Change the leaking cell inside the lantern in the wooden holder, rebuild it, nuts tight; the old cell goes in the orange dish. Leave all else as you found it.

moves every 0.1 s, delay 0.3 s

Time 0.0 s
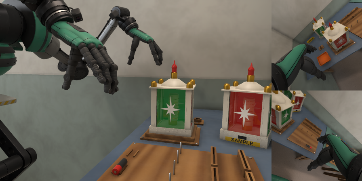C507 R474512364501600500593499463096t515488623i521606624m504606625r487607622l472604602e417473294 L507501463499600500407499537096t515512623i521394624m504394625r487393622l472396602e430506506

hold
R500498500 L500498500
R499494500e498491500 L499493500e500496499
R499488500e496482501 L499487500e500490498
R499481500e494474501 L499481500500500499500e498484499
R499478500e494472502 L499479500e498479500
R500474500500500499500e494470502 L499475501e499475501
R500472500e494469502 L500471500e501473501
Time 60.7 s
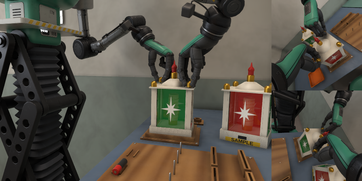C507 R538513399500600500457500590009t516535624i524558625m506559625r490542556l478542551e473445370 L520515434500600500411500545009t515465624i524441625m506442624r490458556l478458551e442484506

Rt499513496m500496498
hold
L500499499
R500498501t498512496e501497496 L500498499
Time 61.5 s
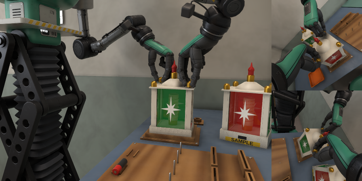C507 R538513399500600500457500590009t516534624i523559625m506559624r490543556l478542551e473445369 L520514433500600500411500545009t515466624i524441625m506442624r490457556l478458551e442484505

Lt502487496i499507498m500505498
hold
hold
hold
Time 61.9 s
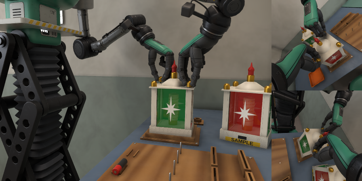C507 R538513399500600500457500590010t515535624i523559625m506559625r490543556l478542551e473444368 L520514434500600500411500545009t515465624i524441625m506442625r490457556l478458551e442484506

R500500500 L499498500
R500502500 L499497500
L499495500
L500492500
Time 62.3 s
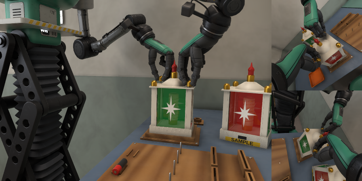C507 R538513400500600500457500590010t515535624i523559625m506560625r490543556l478542551e473444368 L520514433500600500411500545008t515465624i525441625m506442625r490457556l478458551e442484505

R500500501 L501486502
L503483506
L511486523
L519494541
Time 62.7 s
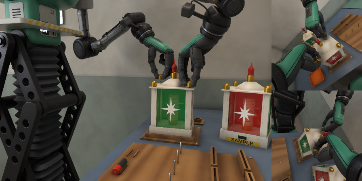C507 R538513399500600500457500590009t514535624i523559625m506560625r490543556l478542551e473444369 L519512433500600500411500545008t515465624i525441625m506442625r490457556l478458551e443484505

L527505550500503500500
Rt500510497i500496499 L531515548500507500500
Rt500512496i499495499m500494497 L535528539500513500500
Ri499495499 L537537529501518500500
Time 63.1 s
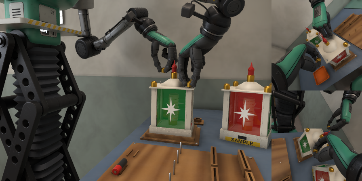C507 R538513399500600500457500590009t514535624i523559625m506560625r490543556l478542551e473444369 L524507441500600500411500545008t515465624i525441625m506442625r490457556l478458551e444482510

L538542523500521500500
L537544521500521500500e533491505
L537545520500521499500e535493496
L535545518500520499500e536495488
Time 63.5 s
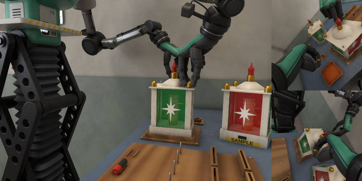C507 R538513399500600500457500590009t515535624i524559625m506559624r490543556l478542551e473444369 L537517457499600500419499559008t515465624i525441625m506442625r490457556l478458551e451477520

L527541514500516499500e530498484
L516537509500510499500
L506532503500505500500
L502528501500502500500
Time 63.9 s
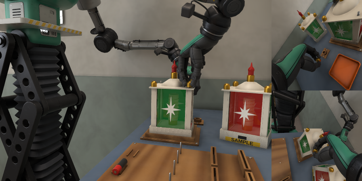C507 R538513399500600500457500590009t515535624i524559625m506559624r490543556l478542551e473444369 L553535466499600500440499580008t515465624i525441625m506442625r490457556l478458551e465473520

L500521500
L500515500
L500507499
hold
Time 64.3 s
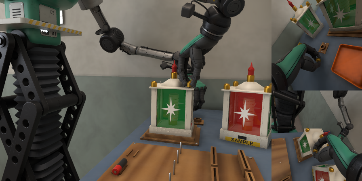C507 R538513399500600500457500590009t515535624i524559625m506559624r490543556l478542551e473444369 L557548468499600500447500585008t515465624i525441625m506442625r490457556l478458551e471474513

hold
hold
hold
L500502501
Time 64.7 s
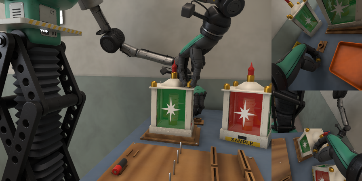C507 R538513399500600500457500590009t515535624i524559625m506559624r490543556l478542551e473444369 L557552468500600500448500585008t515465624i525441625m506442625r490457556l478458551e472475511

L500504501
L500505500
L500505500
Rt501512496i499495498m499495498 L500505500
L500505500t501489496i498508497
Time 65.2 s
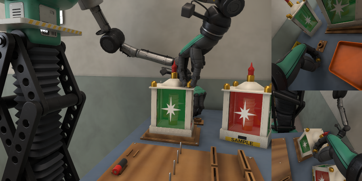C507 R538513399500600500457500590009t515535624i524559625m506559624r490543556l478542551e473444369 L557553468500600500448500585008t515465624i525441625m506442625r490457556l478458551e472475511

L500505500
R500500500 L500499501
hold
hold
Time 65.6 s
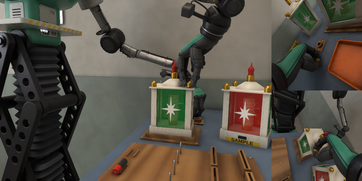C507 R538513399500600500457500590009t515535624i524559625m506559624r490543556l478542551e473444369 L557555468500600500448500585008t515465624i524441625m506442625r490457556l478458551e473475510

L500500500
hold
hold
Rt500507498i499497499m500497499
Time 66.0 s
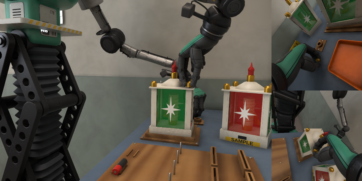C507 R538513399500600500457500590009t515535624i524559625m506559624r490543556l478542551e473444369 L557555468500600500448500585008t515465623i524442625m506442625r490457556l478458551e473475510

Rt500501500i500499500m500499500
Rt500499500i500501500m500501500
R500500500500503500500t500499500i500502500m500502500
R501500500500514500500t500498500i500502500m500502500e491509474
R500500500500527500500t500498500i500503500m500503500
R498500499500534500500m500501500
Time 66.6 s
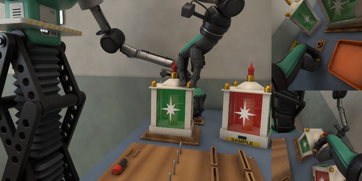C507 R538513399500600500457500590011t515534624i524559625m506560625r490543556l478542551e473444369 L557555468500600500448500585008t515465623i524442625m506442625r490457556l478458551e473475510

R498500499501541500500
R499500500500550500500t500499500i500501500m500501500r500499502l500499501
R499500501501556500500i500501500r500499504l500498504e459525468
R498499502501556500500t500498500r500498507l501498506e458534486
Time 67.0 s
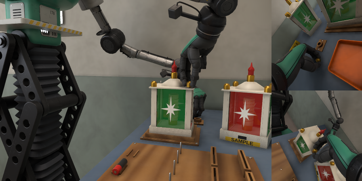C507 R538513399500600499487501599017t515531624i524563625m506563625r490543556l478542551e466450355 L557555468500600500448500585008t515465623i524442625m506442625r490457556l478458551e473475510

R499499500501556500500i500501500m501501500r500499506e462535500
R500500500500556500500
R501500500499557499500t500502500i500499500m501499500r500500504l500500504
R501500501499559500500t500505500i500496500m500496500
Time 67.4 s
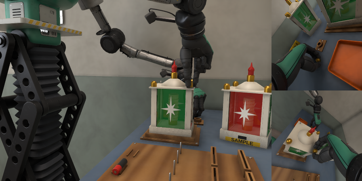C507 R537513399499600500556501583019t515530624i524564625m506564625r490541560l478540554e451460343 L557555468500600500448500585008t515465623i524442625m506442625r490457556l478458551e473475510

R500500500499559500500
R500499500499542500500t500504500i500496500m500496500
R500500500499516499500t501501500i499500500m500501500
R501501499499482500500t501506498i499498499m500498499r500500499l501500499
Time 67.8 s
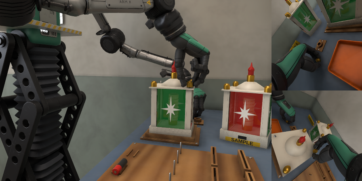C507 R537514399499600501598501518017t515531624i524563625m507563625r490540566l479539559e442471349 L557555468500600500448500585008t515465623i524442625m506442625r490457556l478458551e473475510

R500501499499455500500t502511497i499496499m499496498r500500497l501500497
R500500498499443500500t501512496i500496498m499494497
R500499498500441499500t500512496i499495499m500494498r500500497l501500497
R501499499500443500500i499495498r500500497l500500498
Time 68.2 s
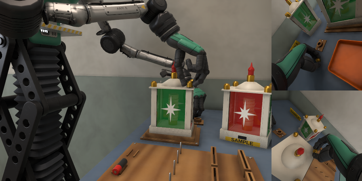C507 R537514400500600500600500492013t515533624i523560625m506562625r490540566l479539560e441474355 L557555468500600500448500585008t515465623i524442625m506442625r490457556l478458551e473475510

R501499499501444500500m500494498l500500498
R502500499501443500500t499510497i499494498m500493497r500500497l500500498
R502500500501440500500l500501498
R501499500501442500500r500501497l500501498
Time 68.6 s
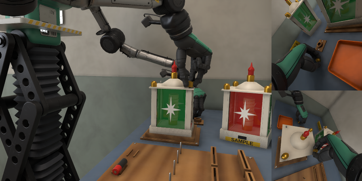C507 R537514399500600499576501565009t516536624i523560625m506561625r490540562l479540556e446465344 L557555468500600500448500585008t515465623i524442625m506442625r490457556l478458551e473475510

R501499500501451500500
R501500500500459500500t498511496i499495499r500501498l500501498
R500500501500464500500
R500499500500476500500r499501498l500501498
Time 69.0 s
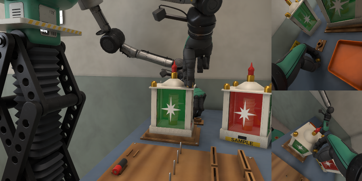C507 R537514399500600499506501600009t516535624i523559625m507560625r490540559l479540554e461456352 L557555468500600500448500585008t515465623i524442625m506442625r490457556l478458551e473475510

R500499500
hold
R500500500500499500500
hold
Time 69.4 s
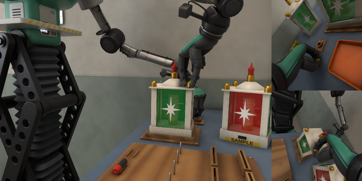C507 R538513399500600500459500591009t515535624i523559625m507561625r490541557l478541552e472446368 L557555468500600500448500585008t515465623i524442625m506442625r490457556l478458551e473475510

hold
R500499501
R500498501 Lt503488496i498507498
R500498500e502496497
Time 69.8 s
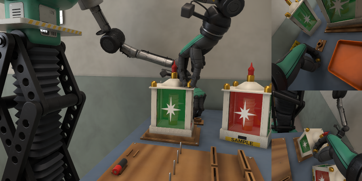C507 R538513399500600500458500591009t515536624i523559625m507561625r490542556l478542551e473445369 L557555468500600500448500585008t515465623i524442625m506442625r490457556l478458551e473475510

R500497500e502495497
Re502496497
R500498501t499506498i500498499m499495498r500501500
hold
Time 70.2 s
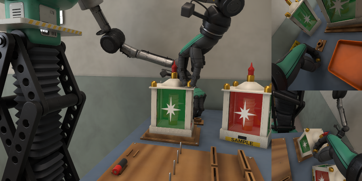C507 R538513399500600500457500591009t515535624i523559625m507561625r490542556l478542551e473445368 L557555468500600500448500585008t516465623i524441625m506442625r490457556l478458551e473475510

L500500500t501488496i498508497
R500499500
hold
hold
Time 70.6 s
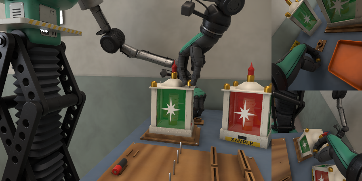C507 R538512399500600500457500590010t514535624i524559625m506561625r490542556l478542551e473444367 L557555468500600500448500585008t516465623i524441625m506443625r490457556l478458551e473475510

hold
hold
R499500500
hold
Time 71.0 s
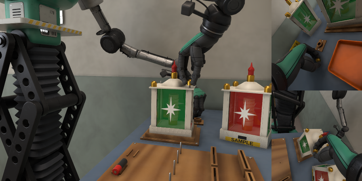C507 R538512399500600500457500590010t514535623i524559625m506561625r490543556l478542551e473444367 L557555468500600500448500585008t516465623i523441625m506443625r490457556l478458551e473475510

Lt500488496
R500500500
hold
Rt501506499i499497499
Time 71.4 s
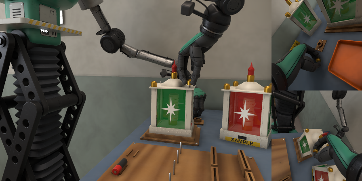C507 R537512399500600500457500590010t514535623i524559625m506561625r490543556l478542551e473444367 L557555468500600500448500585008t516465623i523441625m506443625r490457556l478458551e473475510

R500498500
R500495500
R500493500
R500489499
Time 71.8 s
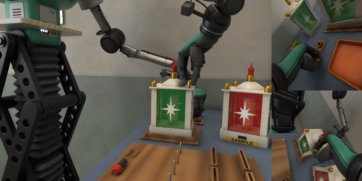C507 R537512399500600500457500590010t514535624i524558625m506561625r490543556l478542551e473444367 L557555468500600500448500585008t515465623i523441625m506442625r490457556l478458551e473475510

R499484498
R493483486
R484489466
R477501453500506501500t501508497m500495498e472511447
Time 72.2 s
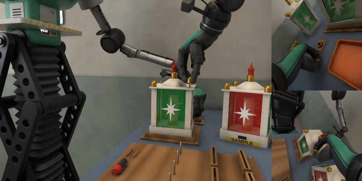C507 R537510399500600500457500590010t514535624i523558625m506561625r490543556l478542551e472444365 L557555468500600500448500585008t515465623i523441625m506442625r490457556l478458551e473475510

R474513453500516501500t501509497i499497499m500494498e464515445
R477522466500525501500t501508498m500495498e459518454
R482526481501531500500t500506498e459520465
R487526493501533500500t500507498i500497499e462517474
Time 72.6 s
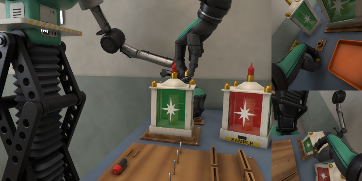C507 R532506388501600500460501592010t514535624i523558625m506561625r490543556l478542551e466446350 L557555468500600500448500585008t515465623i523441625m506442625r490457556l478458551e473475510

R489528497500534500500
R490528499500534500500t501509497m500494498
R491527498500535500500t501511497i499496499
R491528498500535500500m500493497
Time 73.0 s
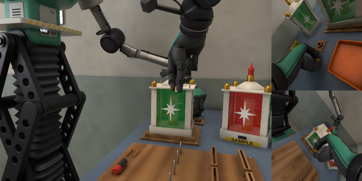C507 R524515378500600500499500600010t514534624i523558625m506560625r490543556l478542551e449453334 L557555468500600500448500585008t514465623i523441625m506442625r490457556l478458551e473475510

R490530498500534500500
R490532499501530500500i499495498
R492532500501524499500
R495531500500516499500
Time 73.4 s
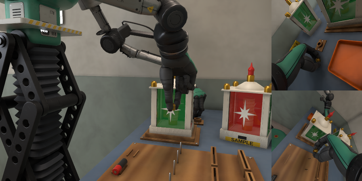C507 R520527378499600499546501589009t514535624i523558625m506560625r490543556l478542551e436459329 L557555468500600500448500585008t514465623i523441625m506442625r490457556l478458551e473475510

R498530500499508500500
R499525500t501509497i499497499m500495498
R499519500t500507497i500498499m500496498
R500510500
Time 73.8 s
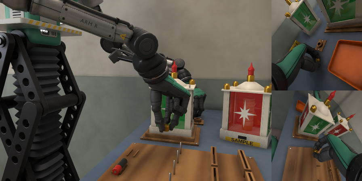C507 R517540377500600501573500568009t514535624i523558624m506560625r490543556l478542551e428463330 L557555468500600500448500585008t514465623i523441625m506442625r490457556l478458551e473475510

R500504500t500507498
hold
hold
hold
